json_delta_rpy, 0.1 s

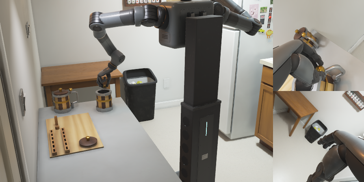R 374 -478 1342, 0 0 -100, 100 0 0, 96, tips 17 -13 122, 29 106 123, 6 107 125, -18 107 121. L 462 353 967, 0 0 -100, -43 -91 0, 16, tips 17 -30 123, 25 -62 125, 6 -63 124, -13 -42 56. Base. Camera -1296 1072 1603, 82 -45 -34, -49 -87 -3

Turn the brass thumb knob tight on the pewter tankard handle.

{"left": {"position": {"x": -0.6, "y": -0.2, "z": 0.4}, "rotation": {"roll": -0.1, "pitch": -0.2, "yaw": -9.9}, "grip": 0.01}}
